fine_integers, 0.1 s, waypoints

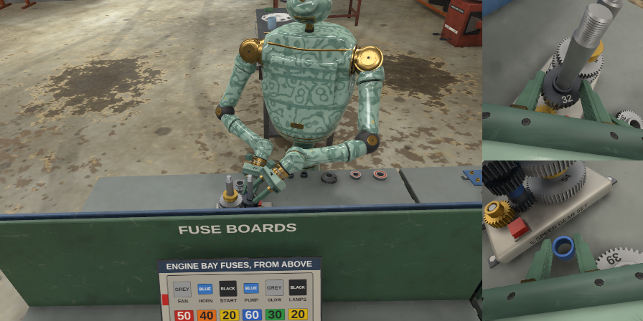R 432 -118 31, 82 -3 -58, -5 -100 -3, 31. L 534 -54 130, 57 -60 -56, -72 -69 2, 52. Base. Camera 1419 329 1018, -72 -35 -60, -40 92 -5
43174,-11845,3130,-27863,965,-14437,3112,53415,-5423,13021,22925,-9608,11994,5161,0,0,0

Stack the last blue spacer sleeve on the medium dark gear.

45007,-11046,12130,-27896,1066,-14490,0,50619,994,14021,23633,-8626,12386,5161,-7,15,-4
